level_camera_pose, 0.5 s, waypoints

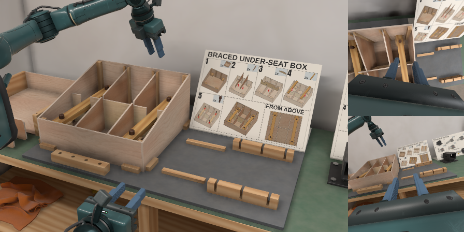R -90 541 724, 41 0 91, 91 0 -41, 40. L -56 395 1282, 27 93 27, 72 0 -70, 36. Base. Camera 723, 0 44 90, 100 -1 0
R477635431541500591591500459040 L486599571527593527572500430036 B500500500

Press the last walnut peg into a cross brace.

done
